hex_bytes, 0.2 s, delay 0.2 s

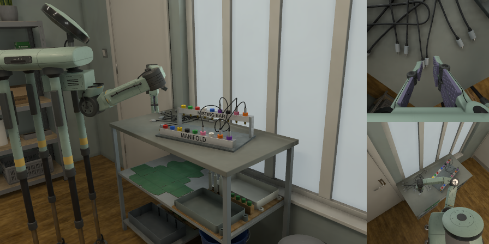R -195 429 1822, 1 100 -2, 0 -2 -100, 24. Base. Camera 1313, -1 27 96, 100 4 0

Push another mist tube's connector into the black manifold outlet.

7FF7FD82E80F7F9805CBE800800800
